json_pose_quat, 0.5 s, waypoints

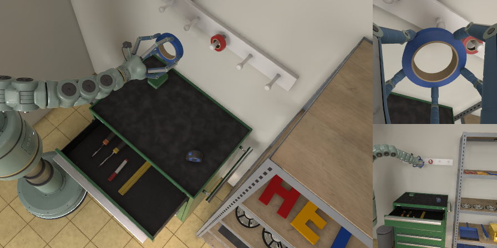R 753 165 1450, 76 61 -21, 49 -76 -42, 101, tips 0 -59 191, 55 -18 191, 32 44 191, -33 46 191, -54 -18 191. Camera 697 -581 2495, 9 39 -92, 99 -8 7
{"arm": {"position": [0.753, 0.165, 1.450], "rotation": [0.332, -0.774, -0.091, -0.532], "gripper": 0.101, "thumb": [0.000, -0.059, 0.191], "index": [0.055, -0.018, 0.191], "middle": [0.032, 0.044, 0.191], "ring": [-0.033, 0.046, 0.191], "little": [-0.054, -0.018, 0.191]}}

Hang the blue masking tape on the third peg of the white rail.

{"arm": {"position": [0.790, 0.202, 1.474], "rotation": [0.359, -0.743, -0.044, -0.564], "gripper": 0.087, "thumb": [0.000, -0.030, 0.186], "index": [0.011, -0.008, 0.182], "middle": [0.010, 0.016, 0.185], "ring": [-0.010, 0.006, 0.181], "little": [-0.010, -0.005, 0.182]}}
